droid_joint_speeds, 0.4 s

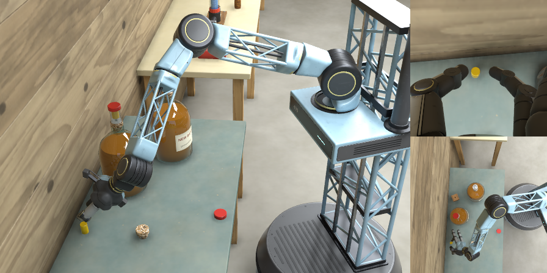R joints 16 68 45 88 67 -59 25, 944 57 107, 58 -38 -72, -53 -85 2, 37, tips 0 -31 176, 30 121 160, 0 29 178, -30 122 159. Torso joints 481. Camera 865 1389 1254, -20 -80 -57, -96 26 -3

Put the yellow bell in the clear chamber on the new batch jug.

[0.01, 0.13, -0.01, -0.12, -0.04, 0.10, -0.12, 0.76, 0.000, 0.000, 0.000, 0.000, 0.000, 0.000, 0.000, 0.000, 0.000, 0.000, 0.000, 0.000, 0.002]
